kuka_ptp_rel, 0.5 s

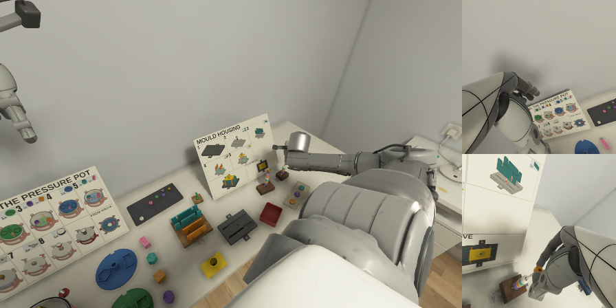R joints -26 69 -5 89 23 -47 87, 347 -807 123, 2 -5 -100, 43 -90 5, 3, tips 17 37 122, 19 63 123, 7 49 67, -11 47 60. L joints 109 33 -66 85 -105 94 -107, 595 -82 604, 0 0 -100, -100 0 0, 104, tips 9 10 133, 25 -112 135, 6 -113 135, -11 -113 131. Torso joints 896. Base. Camera 107 -70 803, 47 -59 -66, -78 -62 0

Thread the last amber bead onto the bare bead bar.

R: PTP_REL {A1 3.53, A2 -3.52, A3 -3.56, A4 -5.03, A5 -3.34, A6 2.56, A7 0.28}
R: GRIP(0.3)
R: SET_thumb({thumb_x 0.0, thumb_y -2.0, thumb_z 1.1})
R: SET_index({index_x -1.0, index_y 1.5, index_z 0.7})
L: PTP_REL {A1 -0.19, A2 0.04, A3 -0.09, A4 0.30, A5 -0.13, A6 -0.11, A7 0.23}
SET_torso({t1 2.6})
